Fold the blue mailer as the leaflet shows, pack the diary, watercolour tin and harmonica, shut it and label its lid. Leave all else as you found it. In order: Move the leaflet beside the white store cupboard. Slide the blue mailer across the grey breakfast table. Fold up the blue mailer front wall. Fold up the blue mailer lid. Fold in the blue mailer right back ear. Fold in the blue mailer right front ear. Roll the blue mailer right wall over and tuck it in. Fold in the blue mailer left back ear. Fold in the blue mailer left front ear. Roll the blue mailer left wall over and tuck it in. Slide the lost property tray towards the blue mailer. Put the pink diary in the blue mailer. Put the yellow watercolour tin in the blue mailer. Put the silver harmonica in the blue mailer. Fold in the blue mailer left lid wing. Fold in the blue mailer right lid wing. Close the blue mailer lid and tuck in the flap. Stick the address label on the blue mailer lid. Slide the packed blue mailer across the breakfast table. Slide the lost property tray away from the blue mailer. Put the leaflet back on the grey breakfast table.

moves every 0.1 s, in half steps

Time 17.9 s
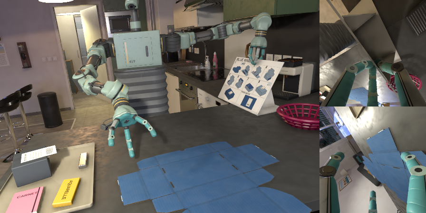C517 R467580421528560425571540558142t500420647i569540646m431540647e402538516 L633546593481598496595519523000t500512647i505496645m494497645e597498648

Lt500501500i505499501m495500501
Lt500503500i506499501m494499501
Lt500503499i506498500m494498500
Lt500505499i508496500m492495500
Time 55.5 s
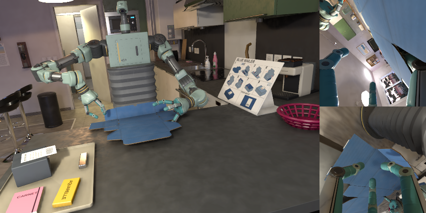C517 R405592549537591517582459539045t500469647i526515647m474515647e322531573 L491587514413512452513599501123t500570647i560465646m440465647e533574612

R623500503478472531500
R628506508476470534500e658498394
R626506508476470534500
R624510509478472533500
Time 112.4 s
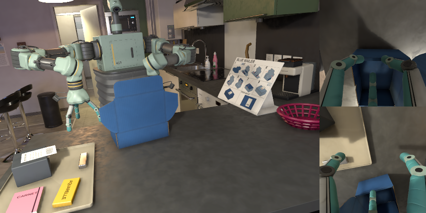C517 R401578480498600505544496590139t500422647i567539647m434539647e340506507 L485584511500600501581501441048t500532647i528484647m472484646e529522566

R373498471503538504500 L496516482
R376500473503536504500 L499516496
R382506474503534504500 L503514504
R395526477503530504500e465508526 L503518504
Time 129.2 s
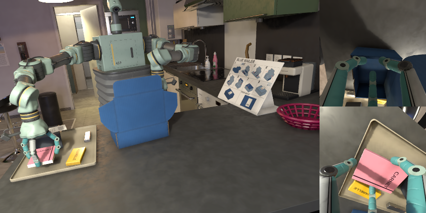C517 R376592438500600500476500597089t500451647i549526647m453525647e349518503 L489577513493600497587505451035t500525647i521488647m476487647e537521571

R532396536500534500500 L572442542496442538500t500494498i492505497m507504497
R550426553502546500500i482494499 L569444535496442538500t500499500i499501500m503501500
R568458570500554500500i482495499m518495498 L560442522498442539500t500497499i496503498m505503498
R579484584500556500500 L543436501500442541500t500493497i491505496m510506496
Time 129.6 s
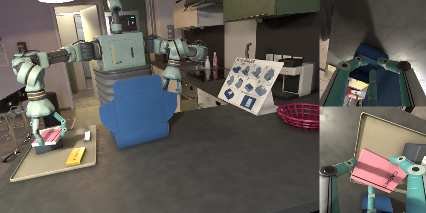C517 R384577446500600500500500600088t500451646i549524647m453522647e344511505 L501567518472595488595526485026t500521646i517490645m481489646e550525586

R584496591500556500500 L525430481505444542500t500501501i503498501m499500501
R587496594502554500500 L511426463511448543500t500504502
R589496594502554500500 L503422454516452546500i507496503
R589498594502556500500 L500422451520452547500
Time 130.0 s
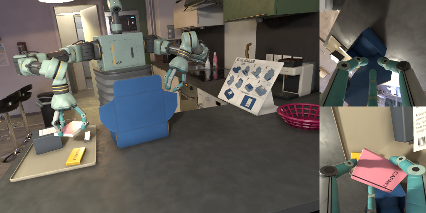C517 R399577462500600499534501594088t500451646i549524647m453523647e343513505 L504554513453586481585550518027t500522646i519489646m481490646e551526588

R589498594500556500500 L500422451520454549500
R589498594500556500500m519496498 L500422451520454549500
R591496591500556498500i482496499 L500422453520454549500
R594498587502556498500 L500422453520454549500e470500465
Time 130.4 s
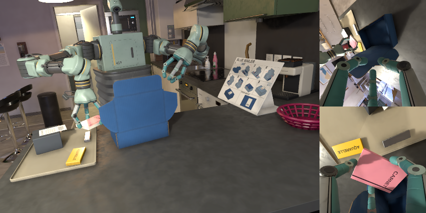C517 R416577478499600499564501577088t500451646i549524647m453523647e349516503 L503540503435572475557567547029t500523647i520489646m481489646e547525582

R600498577502556498500 L500422453520454549500e470500465
R607502563502554500500 L500438463516464539500e476500474
R613504554500554500500i481496499 L500462480511478522500e484498483
R617506551500544500500
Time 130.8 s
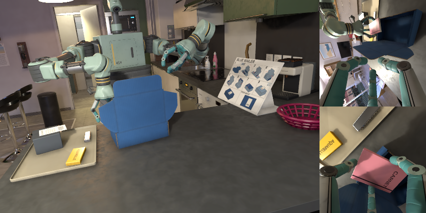C517 R434578490500600500586500552088t500451646i549524647m453523647e365521499 L503528495426558467527571565029t500523647i520489646m481489646e543525578

R618508549500528500500
R611518542t500503500
R599532533
R572554520
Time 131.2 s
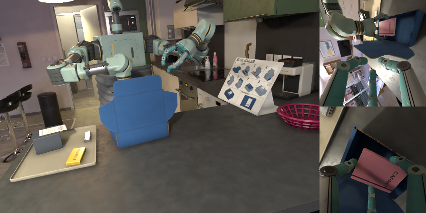C517 R455582497499600500591501541088t500451647i549524647m453523647e385526498 L503528495426558466526571565029t500523647i520489646m481489646e543525578

R540572506
R514584499500500498500m519496498
R500584498 L496498503
R496570501
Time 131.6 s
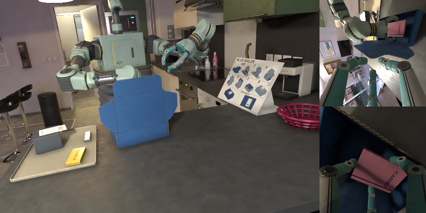C517 R460596498499600500591500541088t500451647i549524647m453523647e390535500 L503528495426558466526571565029t500523647i520489646m481489646e543525578

R496550501
R498528502
hold
hold
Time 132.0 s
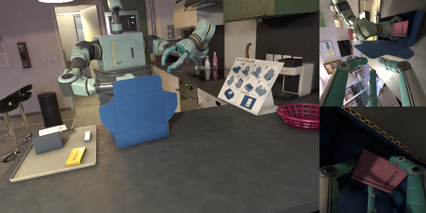C517 R460603498500600500591500541088t500451647i549524647m453523647e390539502 L503528495426558466526571565029t500523647i520489646m481489646e543525578

Rm519497498
R498498502
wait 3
R496496503i480496498 L497496507
hold
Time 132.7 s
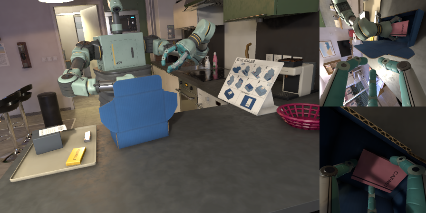C517 R460603498500600500591500541088t500452647i549524647m453523647e389539502 L503528495426558466526571565029t500523647i520489646m481489646e543525578

hold
R498498502500502500500 L499496504
hold
hold
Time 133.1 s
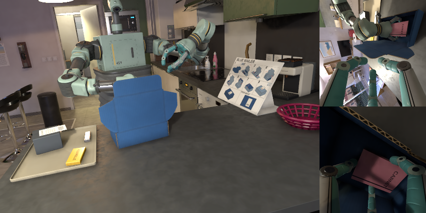C517 R460603498500600500592500540088t500452647i549524647m453523647e389539502 L503528496426558466526571565029t500523647i520489646m481489646e543526578

Rt500502500i486496499m514496499
Rt500501500i495499500m505499500
Rt500499500i501500500m499500500
Rt500498500i502501500m498501500
Rt500496500i502502500m498502500
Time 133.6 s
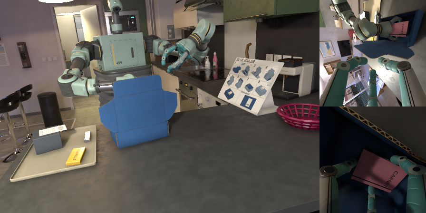C517 R460603498500600500592500540092t500450647i551525647m451524647e389539502 L503528495426558466526571565029t500523647i520489646m481489646e543526578

Rt500495500i503502500m497502500
Rt500487500i508507500m492507500
Rt500489500i505506500m495506500
Ri501504500
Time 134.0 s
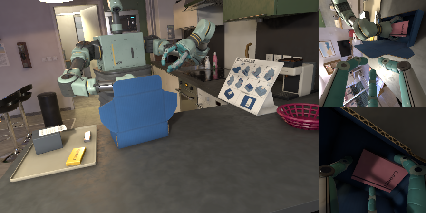C517 R460603498500600500592500540110t500438647i557531647m445530647e389539502 L503528496426558466526571565029t500523647i520489646m481489646e543526578

Ri498501500
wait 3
Rm500501500
hold
R498494502
R498490502
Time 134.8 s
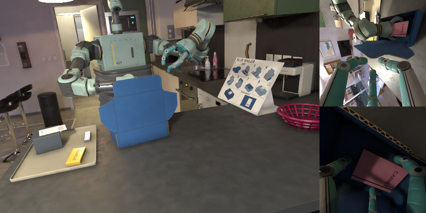C517 R460603498500600500592500540111t500437647i555532647m446532647e389539502 L503528496426558466526571565029t500523647i520489646m481489646e543526578

R498482502
R498468502
R500434502
R496404501
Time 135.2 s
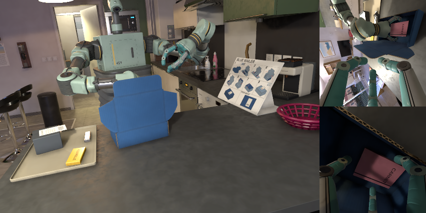C517 R459598498500600500592500540111t500437647i555532647m446532647e389536501 L503528495426558466526571565029t500523647i520489646m481489646e543526578

R477394499
R454406493
R421430484500504500500
R399452476500508500500
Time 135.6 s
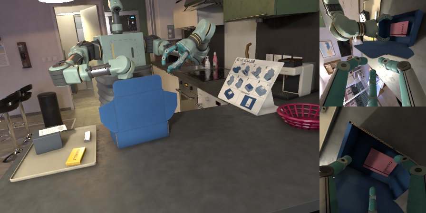C517 R453581496500600499592500539111t500437647i555532647m446532647e382526498 L503528496426558466526571565029t500523647i520489646m481489646e543526578

R383472467502512500500
R382484461502514502500
R384490455500516502500
R391492449500516502500
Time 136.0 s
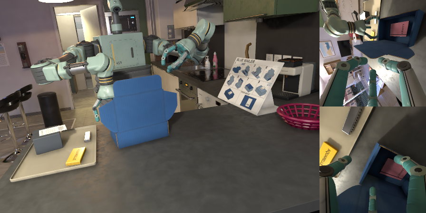C517 R432578489500600500595500532111t500437647i555532647m446532647e362522500 L503528495426558466526571565029t500523647i520489646m481489646e543526578

R406492432500516500500
R421494416500514500500
R434496401498514500500
R439498394498514500500
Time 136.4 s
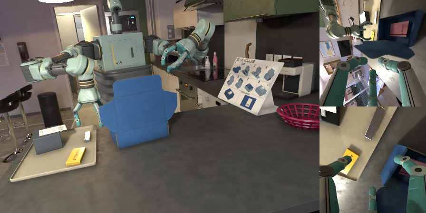C517 R416577475500600500597500523111t500437647i555532647m446532647e351520503 L503528495426558466526571565029t500523647i520489646m481489646e543525578

R443502395498514500500
R447512403500512500500
R460546425498508500500
R473576450
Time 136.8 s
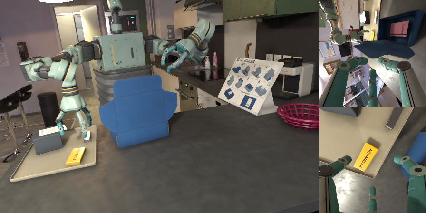C517 R407580457500600501599499515111t500437647i555532647m446532647e352520502 L503528495426558466526571565029t500523647i520489646m481489646e543525578

R487568478
hold
R500504502
hold
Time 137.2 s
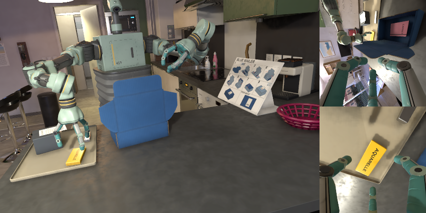C517 R405589453500600500599500515111t500437647i555532647m446532647e354524503 L503528495426558466526571565029t500523647i520489646m481489646e543526578

hold
hold
hold
R503496504
L503498504
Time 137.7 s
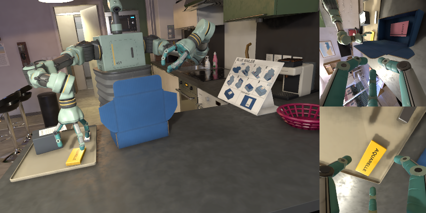C517 R405589453500600500599500515111t500437647i555532647m446532647e354524503 L503528495426558466526571565029t500523647i520489646m481489646e543526578

hold
hold
hold
hold
R496528509500502500500t500505500i496498500m503498500
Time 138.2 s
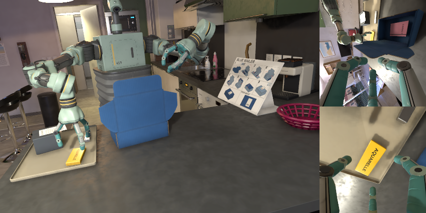C517 R405589454500600500599500515111t500437647i555532647m446532647e354524503 L503528495426558466526571565029t500523647i520489646m481489646e543525578

R492558512
R492568512m503498500
R497550507t500501500i498499500m502499500
R501532504t500505500i492495500m508495500
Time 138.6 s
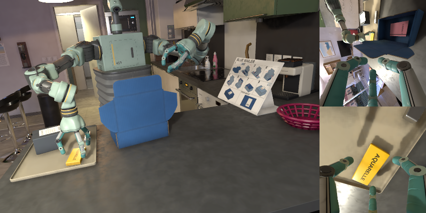C517 R404599455500600500599500514102t500441647i552530647m449530647e354530504 L503528495426558466526571565029t500523647i520489646m481489646e543525578

R501522504t500499500i498499500m501499500
R501512504t500505500i492495500m508495500
Rt500498500i503502500m497502500
hold
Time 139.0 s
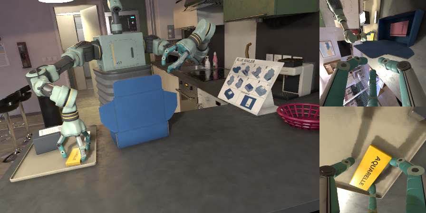C517 R404603455500600500599500514091t500445647i546526647m454526647e354531504 L503528495426558466526571565029t500523647i520489646m481489646e543525578

hold
Rt500505500i497498500m503498500
Rt500506500i497498500m503498500
Ri496498500m504498500
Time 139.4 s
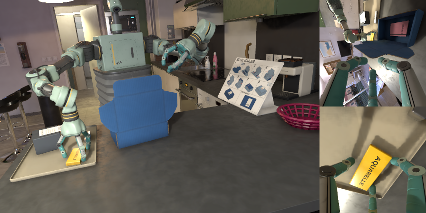C517 R404603455500600500599500514093t500446647i547527647m453527647e354531504 L503528495426558466526571565029t500523647i520489646m481489646e543525578

Ri496498500m504498500
Rt500501500
Rt500502500i496498500m504498500
Rt500504500i496498500m504497500
Rt500505500i496498500m504497500
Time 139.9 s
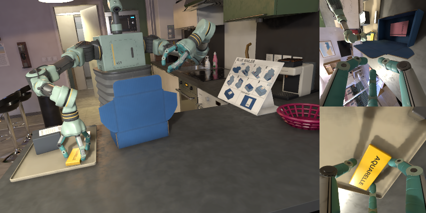C517 R404603455500600500599500514082t500451647i542524647m458524647e354531504 L503528495426558466526571565029t500523647i520489646m481489646e543525578

Rt500505500i496497500m504497500
Rt500505500i496497500m504497500
Rt500505500i496497500m504497500
Rt500499500i495497500m500500499
Rt500499500
Ri495497500
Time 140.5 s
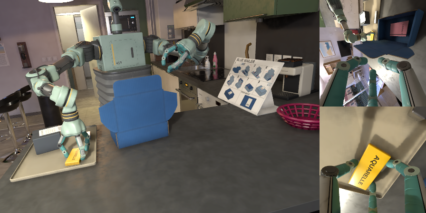C517 R404603455500600500599500514074t500453647i537522647m461523647e354531504 L503528495426558466526571565029t500523647i520489646m481489646e543525578

Rt500502500i499499499m501499500
Rt500508499i493495498m508495499
Rt500513498i487492496m515491497
Rt500515497i484489495m517490496
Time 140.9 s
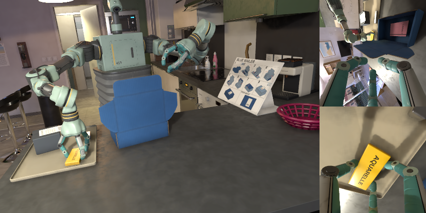C517 R404603455500600500599500514064t500454647i531521646m468521645e354531504 L503528495426558466526571565029t500523647i520489646m481489646e543525578

Rt500515497i488489496m512491497
Rt500519496i490488496m508490497
Rt500518497i492487497m505490498
R501496504t500517497i492486497m505489498
hold
Ri493485497m505488498
R501480504
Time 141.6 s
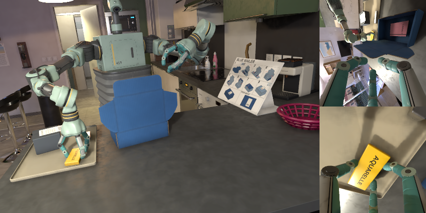C517 R404603455500600500599500514061t500454647i528519646m471519645e354531504 L503528495426558466526571565029t500523647i520489646m481489646e543525578

R501450506i495485497m504488498
R504416509500492500500
R507392515500478500500
R513390524500460500500i495485496m503489497
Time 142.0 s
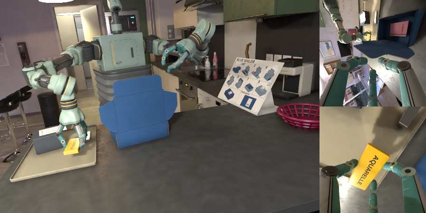C517 R405589456500600500598500522061t500453647i528519646m471519646e352525503 L503528495426558466526571565029t500523647i520489646m481489646e543525578

R519404533500442500500i496485497m502489498
R529430549500428502500
R539460568500422502500t500519496m501488498
R548482582500422502500
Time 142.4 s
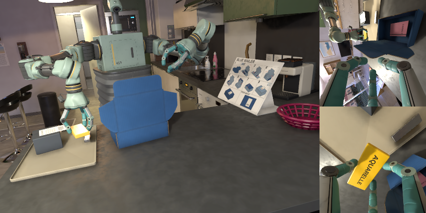C517 R410578465500600500579501561061t500453647i529518646m471518645e350517503 L503528495426558466526571565029t500523647i520489646m481489646e543525578

R554492591500422500500
R554496593500422500500
R556496591502422500500
R564498583502422500500
